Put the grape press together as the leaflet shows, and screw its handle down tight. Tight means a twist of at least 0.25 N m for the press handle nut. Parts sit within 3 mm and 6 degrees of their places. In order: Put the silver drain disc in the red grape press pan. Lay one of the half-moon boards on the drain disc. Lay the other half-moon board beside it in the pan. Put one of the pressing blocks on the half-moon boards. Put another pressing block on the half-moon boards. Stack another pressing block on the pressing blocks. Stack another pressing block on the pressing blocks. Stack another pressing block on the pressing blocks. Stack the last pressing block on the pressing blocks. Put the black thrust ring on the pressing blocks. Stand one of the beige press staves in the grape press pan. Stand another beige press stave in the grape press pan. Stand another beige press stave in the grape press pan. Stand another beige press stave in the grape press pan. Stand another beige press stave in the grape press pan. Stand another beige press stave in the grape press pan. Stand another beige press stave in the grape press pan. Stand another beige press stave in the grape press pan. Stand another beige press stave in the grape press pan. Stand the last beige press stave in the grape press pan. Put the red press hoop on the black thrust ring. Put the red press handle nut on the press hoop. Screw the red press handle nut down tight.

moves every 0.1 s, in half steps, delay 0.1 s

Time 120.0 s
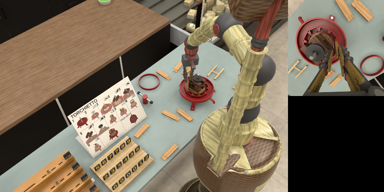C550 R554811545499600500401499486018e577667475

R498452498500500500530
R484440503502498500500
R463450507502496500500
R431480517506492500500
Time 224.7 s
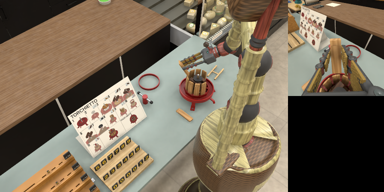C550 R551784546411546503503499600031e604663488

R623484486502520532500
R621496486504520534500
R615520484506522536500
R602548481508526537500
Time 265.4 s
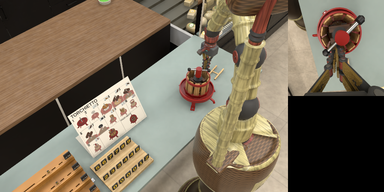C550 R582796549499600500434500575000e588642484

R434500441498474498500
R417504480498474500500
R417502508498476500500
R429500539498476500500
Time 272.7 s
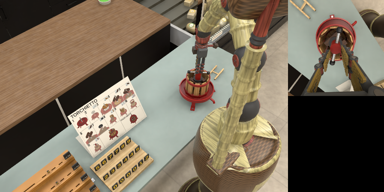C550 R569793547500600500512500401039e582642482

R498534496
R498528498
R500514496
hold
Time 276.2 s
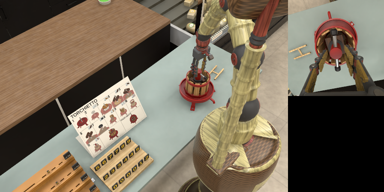C550 R569797547500600500416500446052e582644485

R508394470
R506398466
R506418470
R503440480
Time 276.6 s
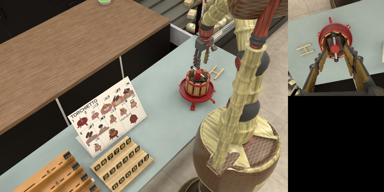C550 R571776542500600501416500446052e585633469

R503466488
R500486494
hold
hold
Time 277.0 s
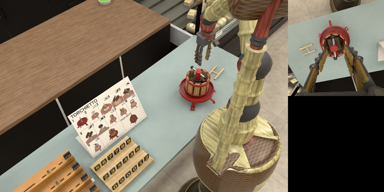C550 R571768540500600500416500446052e586630462

hold
hold
hold
R502496496
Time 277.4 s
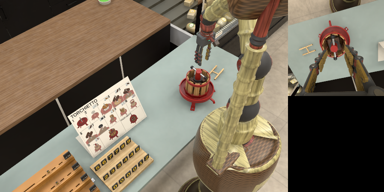C550 R571768540500600500416500446052e586629462

R502496496
hold
R500496496
hold
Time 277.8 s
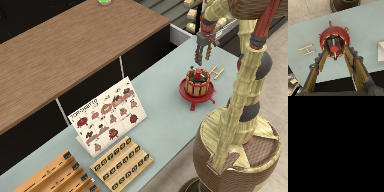C550 R571768540500600500416500446052e586629462

hold
hold
hold
hold
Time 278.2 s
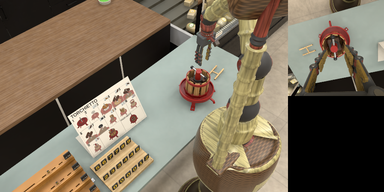C550 R571768540500600500416500446052e586629462

hold
hold
hold
hold
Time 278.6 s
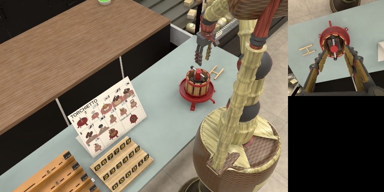C550 R571768540500600500416500446052e586629462

done
